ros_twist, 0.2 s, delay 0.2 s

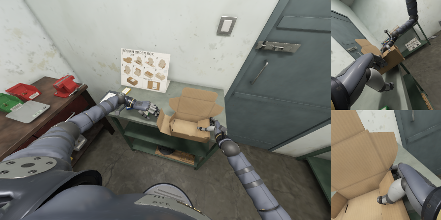R 556 -109 888, 40 77 -50, 89 -46 1, 79, tips 13 0 124, 21 94 125, 4 94 125, -12 95 121, -28 96 107. L 505 207 907, 0 -56 -83, -1 83 -56, 59, tips 15 -10 125, 21 -83 126, 4 -86 126, -12 -84 121, -28 -86 109. Base. Head 15 50. Camera 124 20 1473, 62 17 -77, 26 -97 0

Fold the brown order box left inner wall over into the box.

right_twist: {linear: {x: 0.000, y: 0.000, z: 0.000}, angular: {x: 0.00, y: 0.00, z: 0.00}}
right_gripper: {position: 0.077}
right_thumb: {thumb_x: 0.000, thumb_y: 0.000, thumb_z: 0.000}
right_index: {index_x: 0.000, index_y: 0.000, index_z: 0.000}
right_middle: {middle_x: 0.000, middle_y: 0.000, middle_z: 0.000}
right_ring: {ring_x: 0.000, ring_y: 0.000, ring_z: 0.000}
right_little: {little_x: 0.000, little_y: 0.000, little_z: 0.000}
left_twist: {linear: {x: 0.001, y: -0.183, z: 0.020}, angular: {x: -0.17, y: -0.01, z: -0.04}}
left_gripper: {position: 0.060}
left_thumb: {thumb_x: 0.000, thumb_y: 0.000, thumb_z: 0.000}
left_index: {index_x: 0.000, index_y: 0.000, index_z: 0.000}
left_middle: {middle_x: -0.001, middle_y: 0.007, middle_z: -0.002}
left_ring: {ring_x: 0.000, ring_y: 0.000, ring_z: 0.000}
left_little: {little_x: 0.000, little_y: 0.000, little_z: 0.000}
cmd_vel: {linear: {x: 0.000, y: 0.000}, angular: {z: 0.00}}
head: {pan: 0.00, tilt: 0.00}
